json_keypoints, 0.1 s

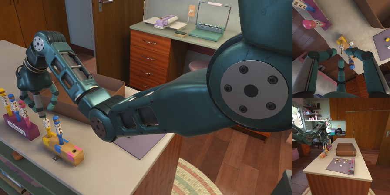R 609 -201 171, 1 0 -100, -99 -13 -1, 28, tips 0 -22 152, 19 11 152, -20 11 152. Base. Camera 158 244 614, 20 -80 -56, -96 -28 6
{"arm": {"points": [607.8, -200.5, 290.6, 632.7, -198.0, 170.7, 584.5, -204.1, 170.4], "thumb": [0.0, -22.4, 152.0], "index": [19.4, 11.2, 152.4], "middle": [-19.7, 11.4, 152.4]}, "base": [0.0, 0.0, 0.000]}

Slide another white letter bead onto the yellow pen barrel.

{"arm": {"points": [597.5, -207.1, 312.6, 621.3, -203.3, 192.6, 573.3, -209.8, 192.6], "thumb": [0.0, -21.7, 152.1], "index": [19.5, 11.4, 152.4], "middle": [-19.8, 11.5, 152.4]}}
